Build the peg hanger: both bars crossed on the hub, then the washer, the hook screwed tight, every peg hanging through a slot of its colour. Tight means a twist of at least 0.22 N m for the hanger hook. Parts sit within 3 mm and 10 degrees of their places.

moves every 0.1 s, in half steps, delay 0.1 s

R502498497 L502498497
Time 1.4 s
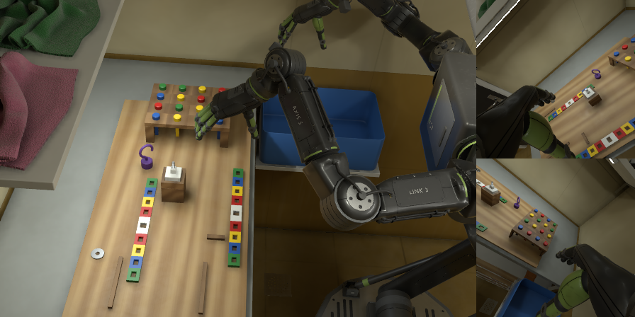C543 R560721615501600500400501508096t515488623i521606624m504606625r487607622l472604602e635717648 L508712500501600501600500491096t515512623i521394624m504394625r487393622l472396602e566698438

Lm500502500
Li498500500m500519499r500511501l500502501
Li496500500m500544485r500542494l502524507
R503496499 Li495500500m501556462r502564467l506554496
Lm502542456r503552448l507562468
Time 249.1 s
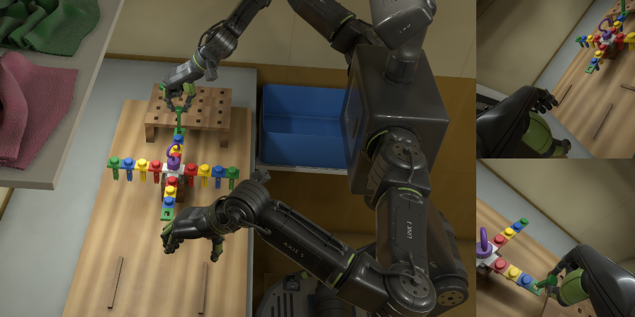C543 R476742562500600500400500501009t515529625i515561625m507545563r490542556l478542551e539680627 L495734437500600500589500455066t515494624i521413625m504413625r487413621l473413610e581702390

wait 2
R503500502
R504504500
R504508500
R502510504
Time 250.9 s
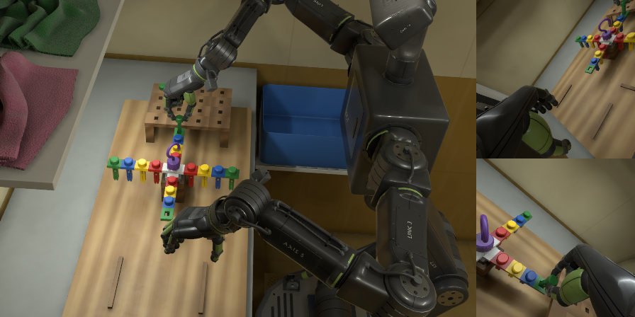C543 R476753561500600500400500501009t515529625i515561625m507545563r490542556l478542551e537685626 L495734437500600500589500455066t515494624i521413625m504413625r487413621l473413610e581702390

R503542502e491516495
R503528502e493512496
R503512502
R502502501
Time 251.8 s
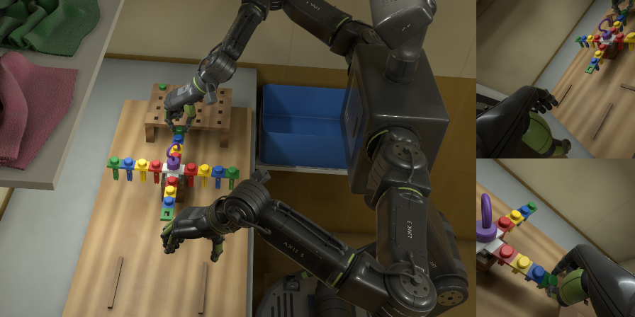C543 R476760561500600500400500502009t515529624i515561625m507545563r490543556l478542551e536687626 L495734437500600500589500455066t515494624i521413625m504413625r487413621l473413610e581701390

R500492504t500497500i500503500r500499500
R497484512t500495500i500505500
R495476525t500491500i500511500m500498503r500500503l500499501
R488474546t500494500i499509500m500499504r500499504l501498505
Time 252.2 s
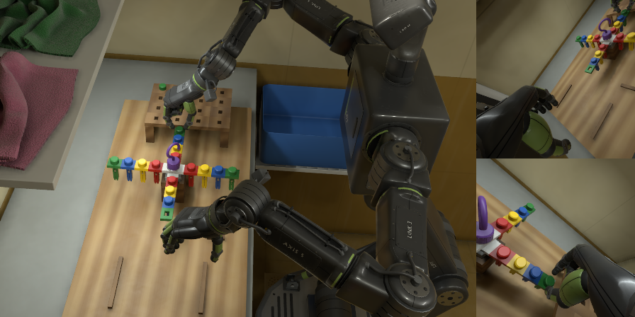C543 R475757564500600500400500502017t515524625i515567626m507545563r490542557l478541551e538686627 L495734437500600500589500455066t515494624i521413625m504413625r487413621l473413610e581701390

R479478569t500497500i500505500m500498508r500499507l500499504
R475496587m500499507l500499503
R475514596m500500506r500500504l500500502e535512536
R472520601m500501504r500500502
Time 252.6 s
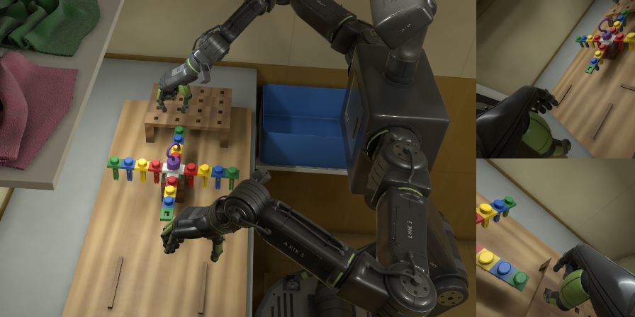C543 R470755578500600500400500502022t515521624i515573626m507543571r490540563l478540556e543687634 L495734437500600500589500455066t515494624i521413625m504413625r487413621l473413610e581701390

R470516600r500500502l501500502
R468514599r500500502
R469512598l500500502
R471512594e510512510
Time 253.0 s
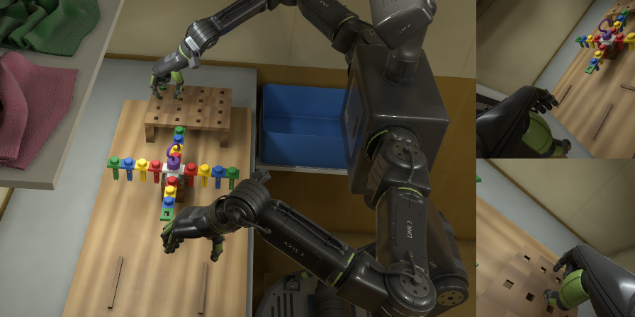C543 R463759600500600499400500501022t515521625i515573626m507544574r490540566l479540558e549691640 L495734437500600500589500455066t515494624i521413625m504413625r487413621l473413610e581702390

R475512585e506508506
R486512561502500501500
R496512539
R502506517
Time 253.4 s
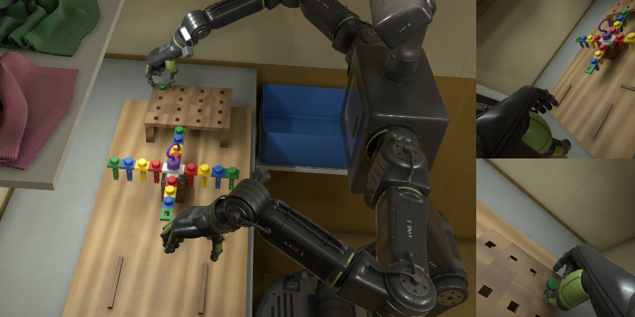C543 R458763617500600500400500501022t515521625i515573626m507544574r490541566l478540559e552694642 L495734437500600500589500455066t515494624i521413625m504413625r487413621l473413610e581701390

Rl501499501
R503498499
hold
hold
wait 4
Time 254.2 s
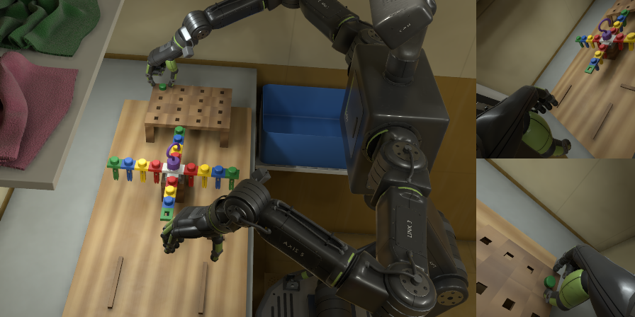C543 R458763617500600500400500501022t515521625i515573626m507544574r490540566l479539560e552694643 L495734437500600500589500455066t515494624i521413625m504413625r487413621l473413610e581701390

R503502499t500506500i499495500
R503508499
Ri500494500
R503500499t500505500i500494500
Rt500505500i501494500
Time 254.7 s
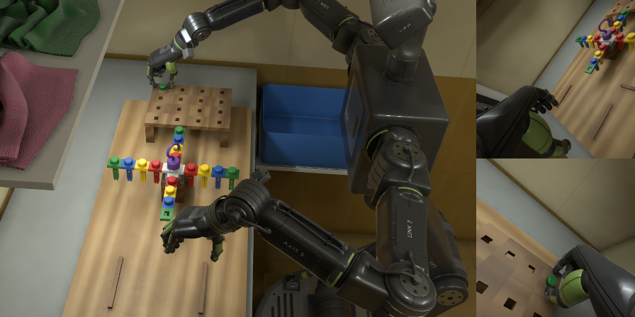C543 R459765617500600500400500501015t515526625i515568626m507544574r490540566l479539560e552695643 L495734437500600500589500455066t515494624i521413625m504413625r487413621l473413610e581701390

Ri501494500
Rt500500499i501494500
R502496501t500503499i500496499
R502482501t501509498i501492497m500500498r500500498l500501498
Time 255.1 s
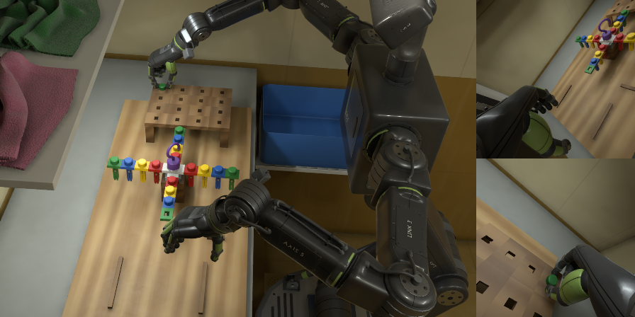C543 R459764617500600500400500501010t515529625i516563626m507544574r490540566l479539560e552695643 L495734437500600500589500455066t515494624i521413625m504413625r487413621l473413610e581701390

R502464501t502515496i502489495m500500497r500500497l501500497
R502438501i502488496
R502416501t501514496m500500497r500500497l501500497
R502402497m500500497r500500497e506462497
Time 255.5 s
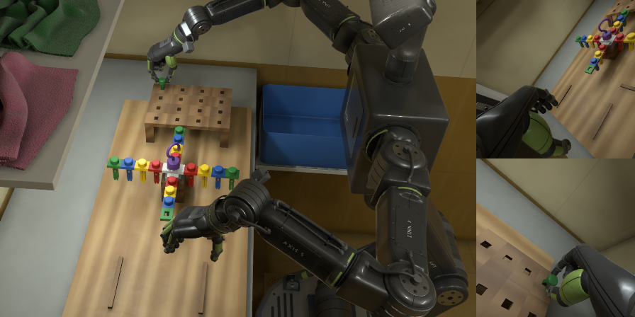C543 R459757617500600500400500501008t515530624i516562625m507544572r490540564l479539557e553693643 L495734437500600500589500455066t515494624i521413625m504413625r487413621l473413610e581701390

R503400490i502487496m500500497l500500497
R503404474m500500497r500500497l500500498
R504412456
R505430431m500500497r500501497l500501498
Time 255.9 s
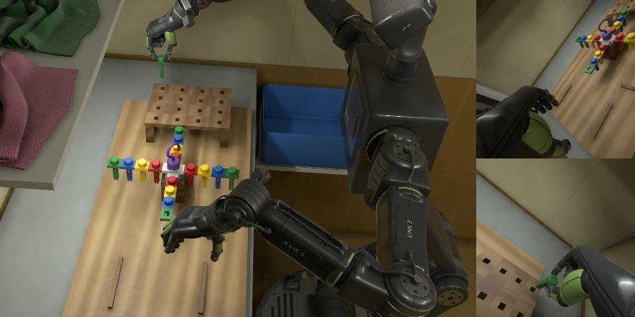C543 R459737615500600500400500501008t515530624i516562625m507544568r490540561l479539554e555685642 L495734437500600500589500455066t515494624i521413625m504413625r487413621l473413610e581702390

R507452412e474464469
R508478398m500500497r500501498l500501498e468466463
R508496394e465476461
R509508392t502513497m500501498r500501498l500501499e460482457
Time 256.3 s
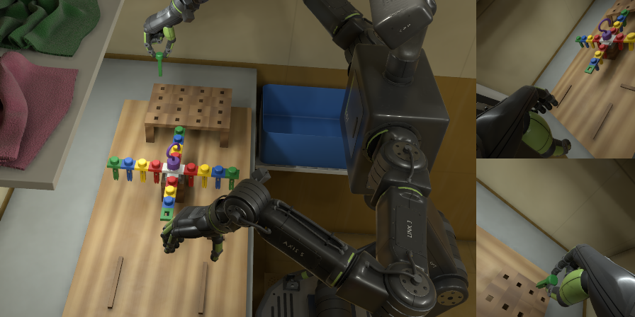C543 R460726593500600500400500501008t515530624i516562625m507544565r490541558l479540552e548677634 L495734437500600500589500455066t515494624i521413625m504413625r487413621l473413610e581701390

R509512392e459482451
R509512392e457484446
R508512394m500500499r499501499l500501500e456486440
R508512394e456490436
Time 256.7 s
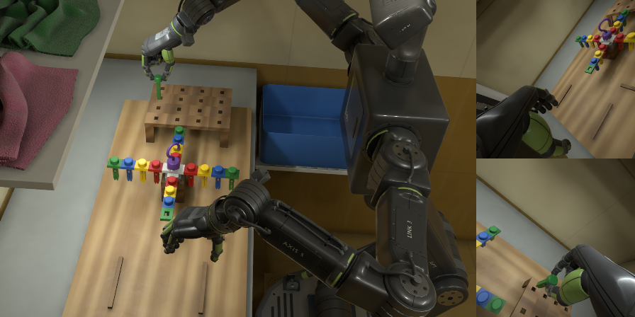C543 R461728572500600500400500501008t515530624i516562625m507545563r490542556l478541551e541674626 L495734437500600500589500455066t515494624i521413625m504413625r487413621l473413610e581702390

R508512394e457490429
R508512394e459492423
R508512394499500502500e462496418
R506512393e465500416
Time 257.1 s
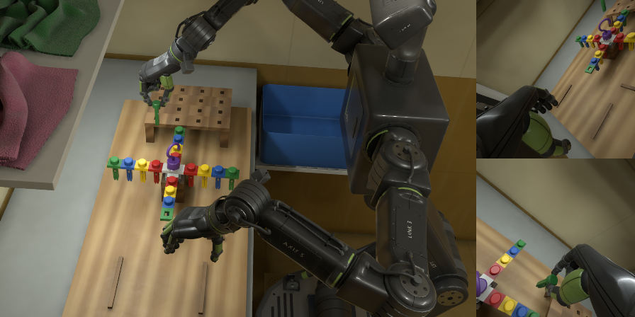C543 R463731549500600500400500501008t515530624i516562625m507545563r490543556l478542551e532671610 L495734437500600500589500455066t515494624i521413625m504413625r487413621l473413610e581701390

R506512393e468504410
R505508395e473506406
R507510396e479512405
R508512394e482516402
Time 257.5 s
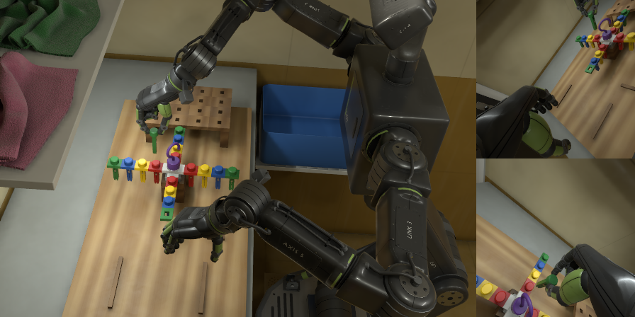C543 R464735522500600500400500501008t515530624i516562625m507545563r490543556l478542551e525673586 L495734437500600500589500455066t515494624i521413625m504413625r487413621l473413610e581702390

R508512394e486524400
R510510398499500502500e487542410
R517514406e489558420
R533518427e491558444
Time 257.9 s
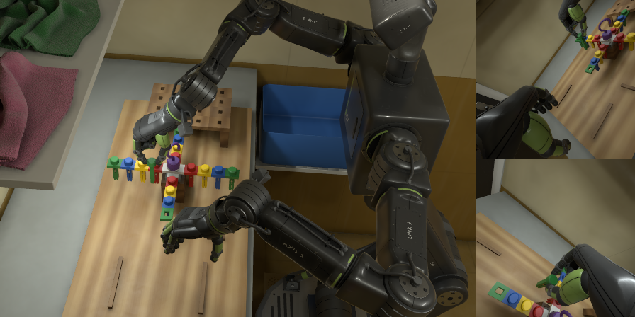C543 R466738498500600500400500501008t515530624i516562625m507545563r490543556l478542551e522681566 L495734436500600500589500455066t515494624i521413625m504413625r487413621l473413610e581701390

R546522448e493550464
R542518467e495542476
R533512479e497532482
R518506489e499520490
